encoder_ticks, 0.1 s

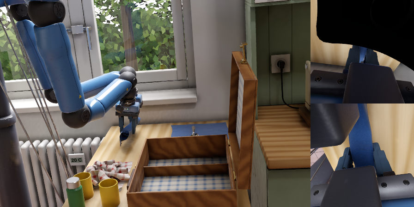R joints -31 3 102 9 -103 -22, 383 9 75, -6 14 -99, 83 -55 -13, 42. L joints -19 5 99 -5 -102 -106, 454 107 71, 5 7 -100, -83 56 0, 14. Torso joints 770. Base. Camera -185 -1514 659, 41 87 -28, 89 -45 -10
1690,2077,3205,2148,878,1793,42,1833,2102,3169,1992,886,842,14,770,0,0,2048

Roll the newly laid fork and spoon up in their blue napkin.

1697,2081,3218,2146,869,1797,39,1832,2117,3169,1992,873,830,10,770,0,0,2048
